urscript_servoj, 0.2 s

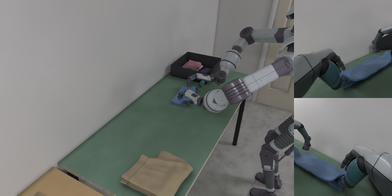R joints 97 29 -121 101 -32 -56 132, 749 71 862, 57 39 -73, 71 22 67, 30, tips 21 33 153, 30 83 155, 6 83 155. L joints 95 64 -122 110 131 49 -37, 710 289 861, 64 -24 -73, -74 2 -67, 30, tips 21 -33 154, 30 -83 155, 6 -83 154. Torso joints 502. Base. Camera 28 1832 1905, 47 -71 -52, -84 -54 -2
servoj([1.6872, 0.5028, -2.1073, 1.7706, -0.5663, -0.9781, 2.2961]) # right
rq_move(190) # right
set_thumb([0.021, 0.033, 0.153]) # right
set_index([0.030, 0.083, 0.155]) # right
set_middle([0.006, 0.083, 0.155]) # right
servoj([1.6645, 1.1154, -2.1317, 1.9125, 2.2797, 0.8563, -0.6443]) # left
rq_move(191) # left
set_thumb([0.021, -0.033, 0.154]) # left
set_index([0.030, -0.083, 0.155]) # left
set_middle([0.006, -0.083, 0.154]) # left
set_torso([0.502])
set_base([0.000, 0.000, 0.0000])

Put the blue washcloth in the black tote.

servoj([1.6934, 0.5195, -2.1226, 1.8097, -0.5726, -1.0032, 2.2932]) # right
servoj([1.6579, 1.1404, -2.1355, 1.9443, 2.2664, 0.8680, -0.6532]) # left
rq_move(192) # left
set_base([0.000, 0.000, 0.0001])
